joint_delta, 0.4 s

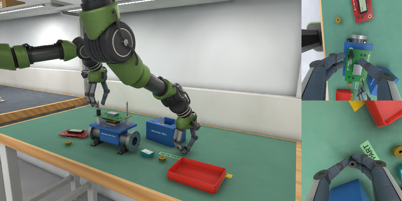R joints 14 15 50 -29 -31 -137, 551 -365 23, -1 0 -100, -80 60 1, 8, tips 0 -14 145, 12 10 146, -12 11 146. L joints -33 1 98 -18 -63 -151, 476 -1 193, -1 0 -100, 99 -12 -1, 31, tips 0 25 146, 12 -24 147, -12 -24 147. Torso joints 837. Base. Camera -292 -606 404, 89 42 -21, 42 -91 0

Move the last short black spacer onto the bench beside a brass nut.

R499507480488511515492t500506498i500497499m500495498 L500499440488559523485t500492500i500508500m500508500 B500500500
